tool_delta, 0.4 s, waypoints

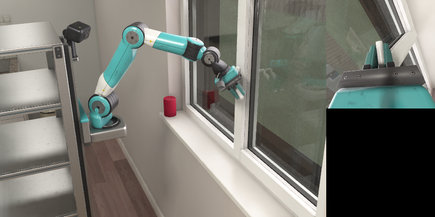R 282 562 1477, 60 78 -15, -78 62 11, 17. Camera 951, -2 38 92, 100 4 0

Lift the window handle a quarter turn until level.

R514463466532544468493
